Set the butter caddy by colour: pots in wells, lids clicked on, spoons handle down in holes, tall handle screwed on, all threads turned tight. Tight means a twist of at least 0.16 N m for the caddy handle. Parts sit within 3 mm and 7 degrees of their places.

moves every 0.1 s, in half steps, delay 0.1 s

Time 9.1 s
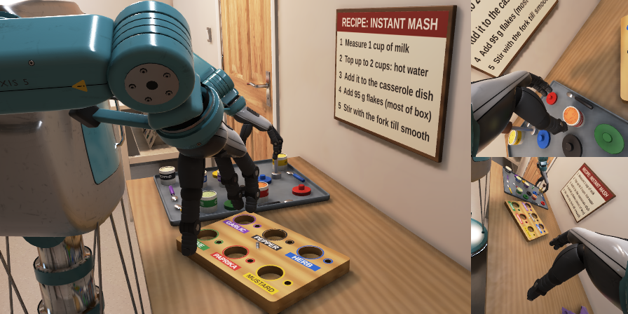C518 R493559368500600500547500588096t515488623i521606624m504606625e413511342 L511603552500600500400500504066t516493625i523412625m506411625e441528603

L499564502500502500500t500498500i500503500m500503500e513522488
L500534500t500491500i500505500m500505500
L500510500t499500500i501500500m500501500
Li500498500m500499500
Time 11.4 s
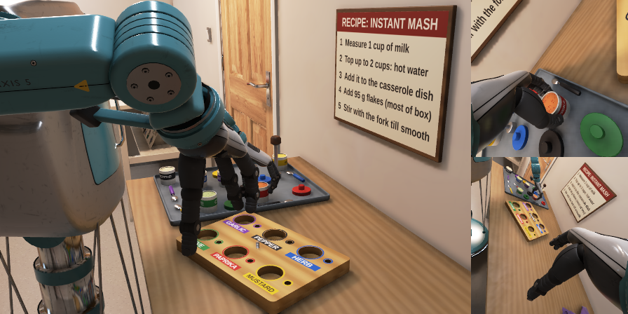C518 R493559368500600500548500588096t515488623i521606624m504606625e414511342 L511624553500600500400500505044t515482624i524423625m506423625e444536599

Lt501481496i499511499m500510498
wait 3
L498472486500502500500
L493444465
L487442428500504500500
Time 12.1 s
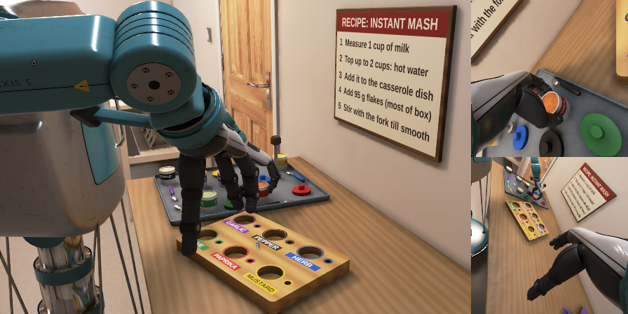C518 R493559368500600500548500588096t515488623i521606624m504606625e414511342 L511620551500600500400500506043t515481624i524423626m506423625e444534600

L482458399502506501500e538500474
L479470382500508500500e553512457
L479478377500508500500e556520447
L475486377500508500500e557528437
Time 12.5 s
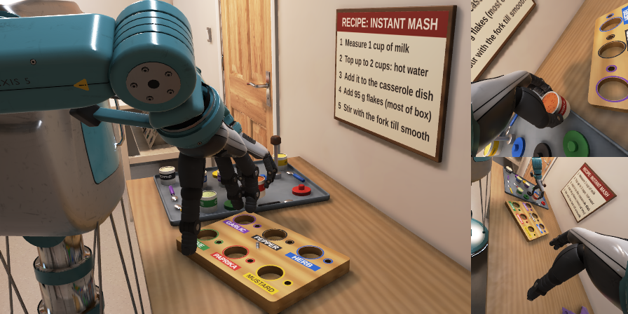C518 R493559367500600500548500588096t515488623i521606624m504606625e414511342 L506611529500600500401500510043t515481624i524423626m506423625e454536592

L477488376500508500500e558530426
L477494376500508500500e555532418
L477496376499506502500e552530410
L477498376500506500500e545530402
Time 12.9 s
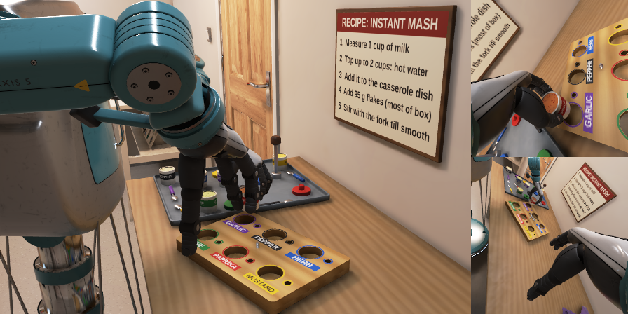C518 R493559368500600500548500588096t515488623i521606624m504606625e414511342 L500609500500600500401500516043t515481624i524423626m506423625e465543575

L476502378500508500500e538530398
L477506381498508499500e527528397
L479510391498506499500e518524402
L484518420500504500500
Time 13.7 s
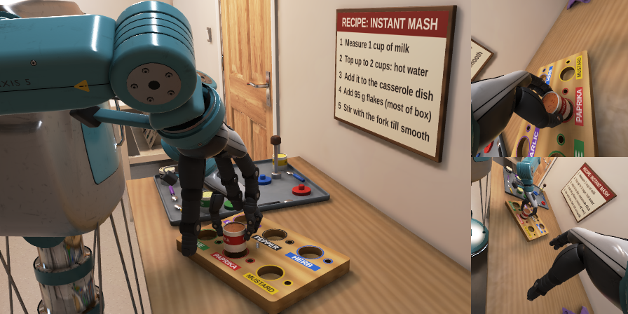C518 R493559368500600500548500588096t515488623i521606624m504606625e414511342 L494614469500600501403500522043t515481624i524423626m506423625e471551547

hold
hold
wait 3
L500502500497500501500
L501504503
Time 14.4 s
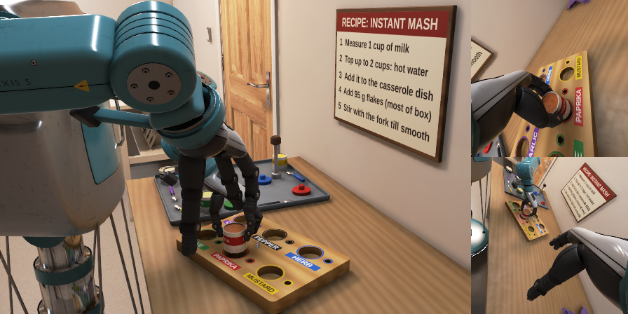C518 R493559367500600500548500588096t515488623i521606624m504606625e414511342 L494615469500600499403500522043t515481624i524423626m506423625e470552547

L501508503497500501500
L500512500
L500514500
L500514500
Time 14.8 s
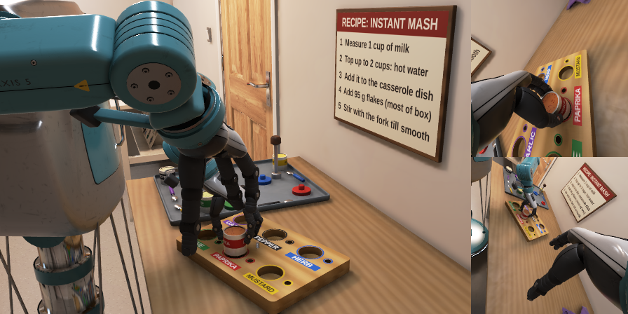C518 R493559368500600500548500588096t515488623i521606624m504606625e414511342 L494617469499600498403500522043t515481624i524423626m506423625e470553548

L500518500
L498520499
L500518500
L500512500
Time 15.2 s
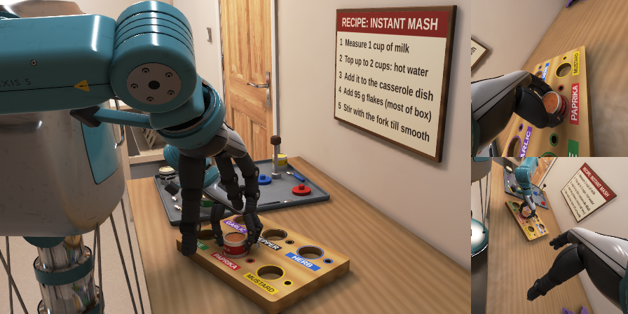C518 R493559368500600500548500588096t515488623i521606624m504606625e414511342 L494621469499600498403500522043t515481624i524423626m506423625e468555547

L500506500
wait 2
L500502500t500490498i500505499m500505499
Lt500501500i500501500m500501500
Li500499500m500499500
Lt500501500i500498500m500498500
Lt500501500i500497500m500497500
Lt500502500i500497500m500497500
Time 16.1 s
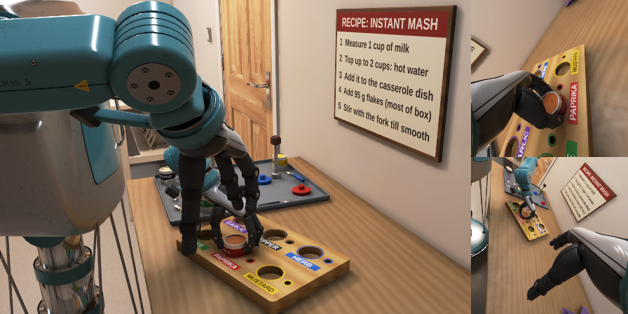C518 R493559368500600500548500588096t515488623i521606624m504606625e414511342 L494622469500600498403500522049t515484624i524421626m506421625e468555547

Lt500507500i500494500m500494500
Lm500496500
Li500497500
hold
L499482506e507486508
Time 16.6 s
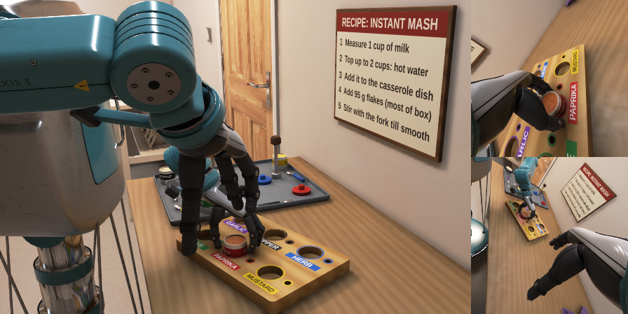C518 R493559368500600500548500588096t515488623i521606624m504606625e414511342 L494622469500600498403500522060t515490624i524415626m506416625e468555547

L495454518500502500500e512472524
L488442546500508500500m500499500e510464556
L476456584500514500500e494464596
L467472613502516501500t500501500e475464620
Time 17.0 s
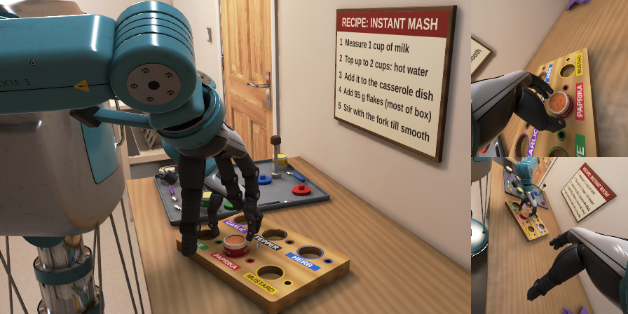C518 R493559367500600500548500588096t515488623i521606624m504606625e414511342 L492613476500600498404500526060t515491624i524415626m506416625e469549559

L465482623502516501500e458462627
L465490623502516501500i500499500m500499500e443458626
L465494623500518500500e428454620
L463498622500518500500t500501500e415448614
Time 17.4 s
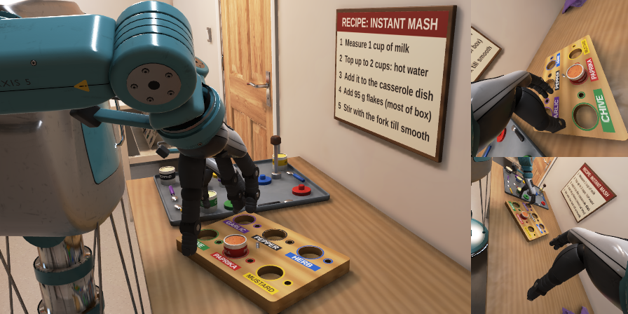C518 R493559368500600500548500588096t515488623i521606624m504606625e414511342 L485610502500600499407500538061t515491624i524415626m506415625e458540586

L463502622502516501500
R500498500 L464506621502516501500i500499500m500499500
L466510617502516501500
L471516597502514501500
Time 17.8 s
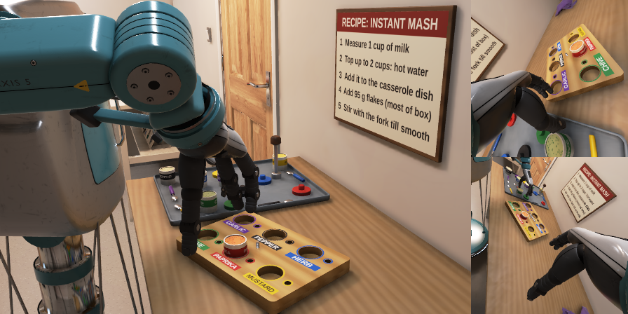C518 R493558368500600500548500588096t515488623i521606624m504606625e414511342 L478610527500600499413500549063t515492624i524414626m506414625e436529606

L481526564500508500500
L492526534500504500500
hold
L501504503
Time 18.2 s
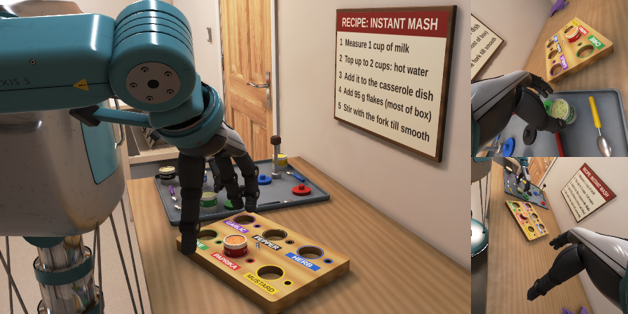C518 R493558367500600500548500588096t515488623i521606624m504606625e414511342 L475615540500600500416500554063t515492624i524414626m506414625e428527609

hold
hold
L500500500
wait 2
L500522500
L501542498t500498500i500502500m500503500
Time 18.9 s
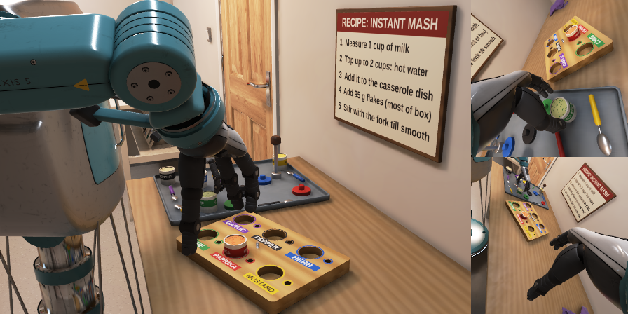C518 R493558368500600500548500588096t515488623i521606624m504606625e414511342 L475616540500600500416500554063t515492624i524414626m506414625e429528609

L501544498t500496500i500501500m500502500
L500530500t501490500i499504500m500504500
L500516500t500498500i500501500m500501500
L500506500499500502500t500502500i500501500
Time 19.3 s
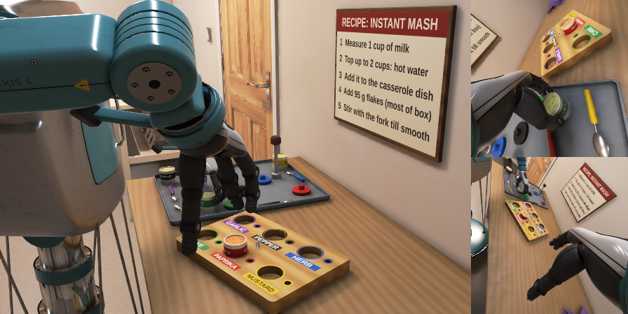C518 R493558368500600500548500588096t515488623i521606624m504606625e414511342 L475623539500600500416500554054t515486624i524417626m506417625e431532607

hold
Lt500498500i500502500m500503500
Lt500492500i500508500m500508500
Lt500499500i500501500m500501500
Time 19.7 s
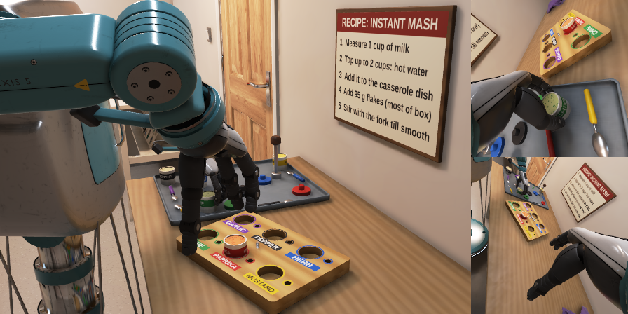C518 R493558368500600500548500588096t515488623i521606624m504606625e414511342 L475623539499600499416500554051t515486624i524420626m506420625e431532607

Lt500494500i500503500m500502500
Lt501487498i499506499m500506499
Lt501479496i499511498m500510498
Lm500509498
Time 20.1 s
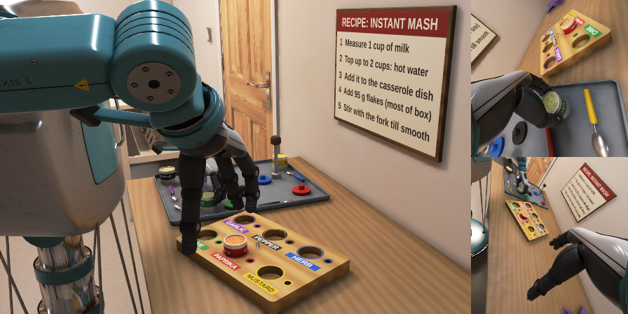C518 R493558368500600500548500588096t515488623i521606624m504606625e414511342 L475623540499600499416500554043t515481624i523422625m506423625e431532607

Lt501481496i499511499m500510498
hold
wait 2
L512470490502494501500e513484500
L527444478502488501500
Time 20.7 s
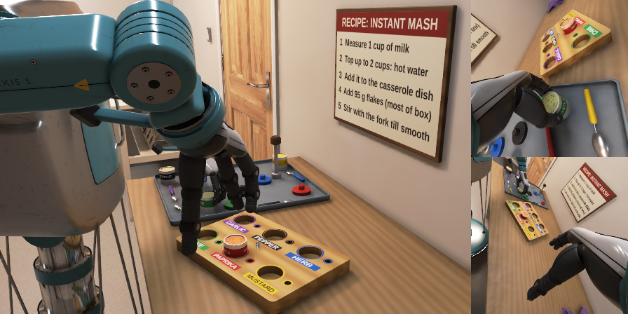C518 R493558368500600500548500588096t515488623i521606624m504606625e414511342 L475623539499600500416500554043t515481624i524423626m506423625e432531607

L552440450501480498500
L570454423500474500500
L566468401500470500500
L547478389500470500500e604540414
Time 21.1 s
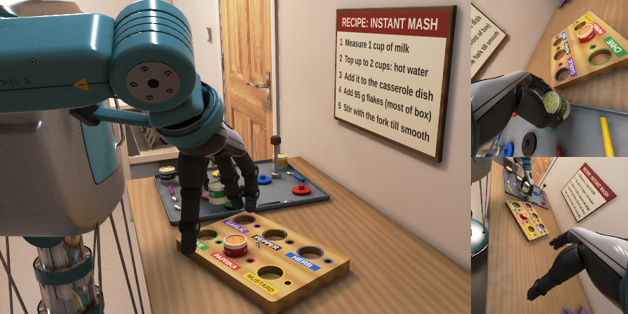C518 R493558368500600500548500588096t515488623i521606624m504606625e414511342 L486612527499600500408499539043t515481624i524423626m506423625e447534598

L513488381500470500500e593548399
L482494381501470498500e576558390
L453502389501470498500e552570387
L440510405501472498500e532572393
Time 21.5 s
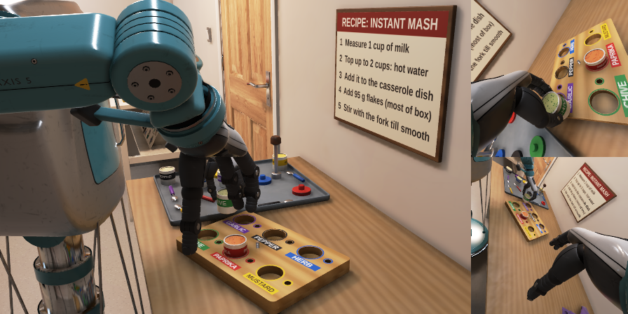C518 R493558368500600500548500588096t515488623i521606624m504606625e414511342 L487610502499600500402499518043t515481624i524423626m506423625e463546575

L447520435501480498500e512558419
L466526465500488500500
L485520486
hold
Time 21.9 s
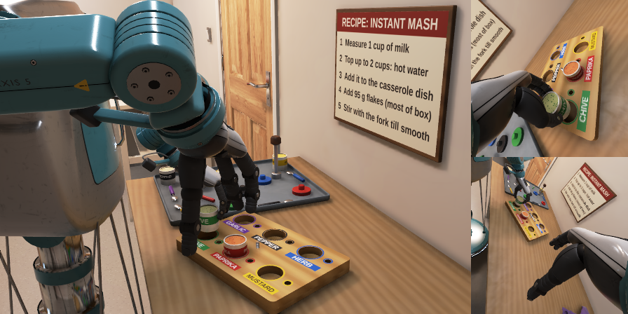C518 R493558368500600500548500588096t515488623i521606624m504606625e414511342 L477614490499600500400499505043t515481624i524423626m506423625e464555563

hold
hold
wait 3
L497500501499500497500
L497504501497500496500
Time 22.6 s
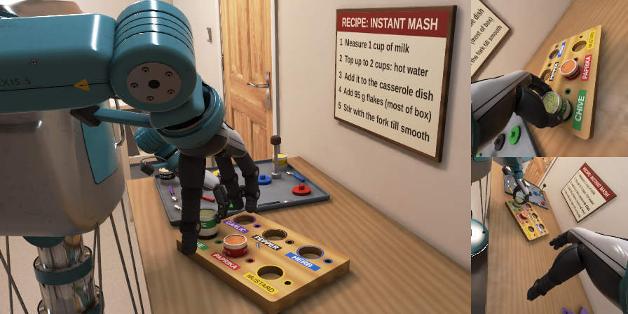C518 R493558368500600500548500588096t515488623i521606624m504606625e414511342 L477615490499600500400499505043t515481624i524423626m506423625e464555563

L497508501
L499510502
L500510500
L500514500
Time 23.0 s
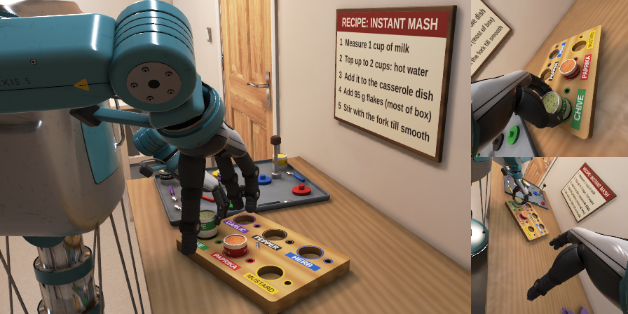C518 R493558368500600500548500588096t515488623i521606624m504606625e414511342 L477616490501600499400501505043t515481624i524423626m506423625e463556564

L500518500
L500520500
L500516500
L500512500
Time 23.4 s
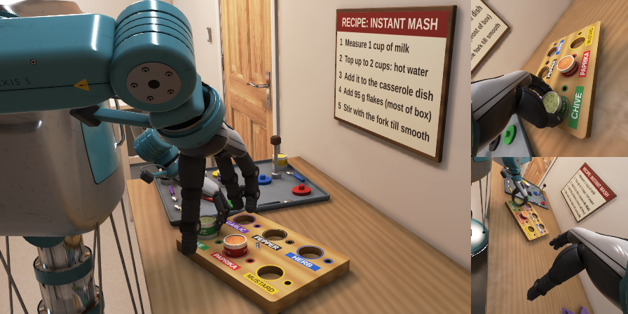C518 R493558368500600500548500588096t515488623i521606624m504606625e414511342 L477620490501600499400501505043t515481624i524423626m506423625e461558564

L500506500
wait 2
L500502500t500490499i500505500m500505499
Lt500501500i500501500m500501500
Li500499500m500499500
Lt500501500i500498500m500498500
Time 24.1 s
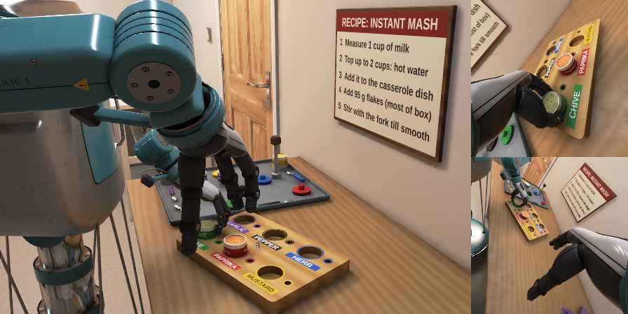C518 R493558368500600500548500588096t515488623i521606624m504606625e414511342 L477621490501600499400501505046t515483624i524422626m506422625e461558563

Lt500501500i500498500m500498500
Lt500502500i500497500m500497500
Lt500507500i500494500m500494500
Li500495500m500495500
hold
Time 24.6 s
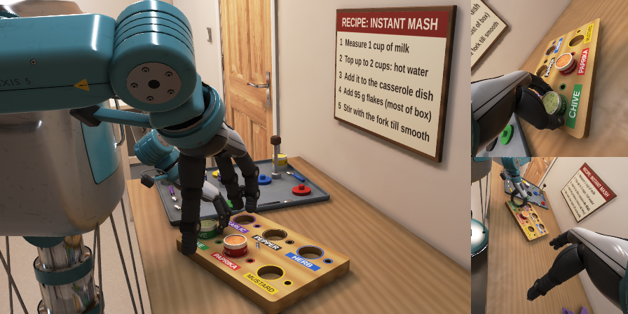C518 R493558368500600500548500588096t515488623i521606624m504606625e414511342 L477622490501600499400501505058t515489624i524416626m506416625e461558563

hold
L504484506500498500500
L512454517500496500500e512474515
L528444541500492500500t500501500e511460539
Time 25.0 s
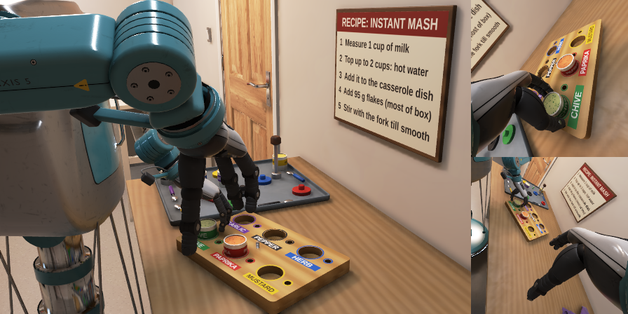C518 R493559367500600500548500588096t515488623i521606624m504606625e414511342 L478616493501600499400501503060t515490624i524415626m506416625e462556565

L549458576500486500500e495452567
L558476603502482501500e478450583
L557482614502482501500e467450587
L548488618500482500500m500499500e458454584
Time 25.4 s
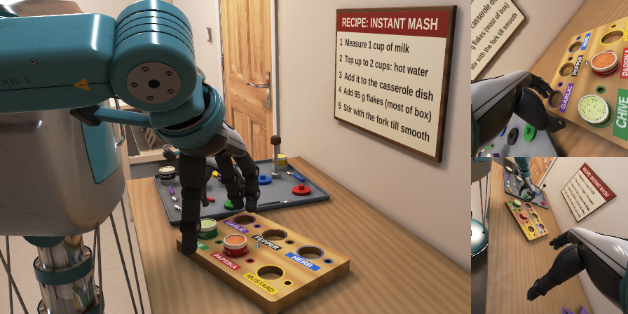C518 R493558368500600500548500588096t515488623i521606624m504606625e414511342 L489611511501600499400500492061t515491624i524415626m506416625e459545581

L540490621500480500500e449456579
L529494624500480500500t500501500e441456573
L519496626500482500500e434458568
L507498629500482500500i500499500e428460562
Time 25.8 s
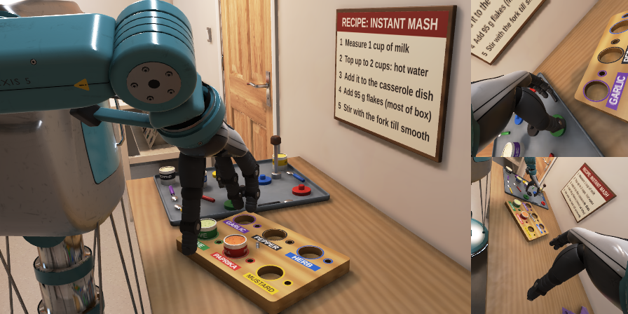C518 R493558368500600500548500588096t515488623i521606624m504606625e414511342 L496609537500600499402500478061t515491624i524415626m506415625e447536597

L496498628502482501500e423462555
L485502627502482501500m500499500e420462547
L474504626500480500500
L466506622500480500500t500501500
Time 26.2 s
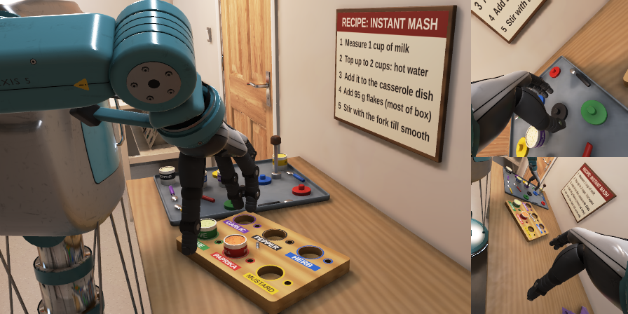C518 R493558368500600500548500588096t515488623i521606624m504606625e414511342 L494609564500600499406500465062t515492624i524414626m506414625e430528608

L459510616503482499500
L462516593503486499500
L471524562500490500500
L486524533
